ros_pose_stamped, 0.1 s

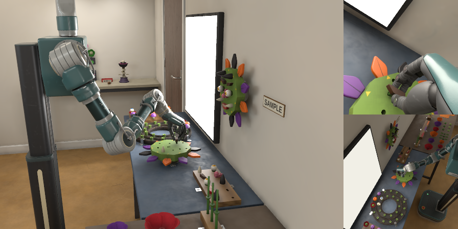R 488 86 99, 0 0 -100, 98 -19 0, 7, tips 15 36 124, 24 58 125, 6 58 125, -10 43 56, -22 41 51. Base. Camera 198 -1295 626, 18 94 -28, 98 -19 -1
pose: {position: {x: 0.4882, y: 0.0859, z: 0.0987}, orientation: {x: 0.772, y: 0.635, z: 0.002, w: 0.000}}
gripper: {position: 0.0069}
thumb: {thumb_x: 0.0146, thumb_y: 0.0363, thumb_z: 0.1245}
index: {index_x: 0.0236, index_y: 0.0578, index_z: 0.1255}
middle: {middle_x: 0.0060, middle_y: 0.0585, middle_z: 0.1249}
ring: {ring_x: -0.0104, ring_y: 0.0431, ring_z: 0.0557}
little: {little_x: -0.0221, little_y: 0.0414, little_z: 0.0513}
base: {forward: 0.0000, left: 0.0000, turn_left: 0.000}

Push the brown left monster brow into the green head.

pose: {position: {x: 0.4882, y: 0.0854, z: 0.0953}, orientation: {x: 0.772, y: 0.635, z: 0.002, w: 0.001}}
gripper: {position: 0.0000}
thumb: {thumb_x: 0.0170, thumb_y: 0.0516, thumb_z: 0.1194}
index: {index_x: 0.0224, index_y: 0.0503, index_z: 0.1225}
middle: {middle_x: 0.0058, middle_y: 0.0515, middle_z: 0.1219}
ring: {ring_x: -0.0107, ring_y: 0.0435, ring_z: 0.0555}
little: {little_x: -0.0215, little_y: 0.0410, little_z: 0.0517}
base: {forward: 0.0000, left: 0.0001, turn_left: 0.000}
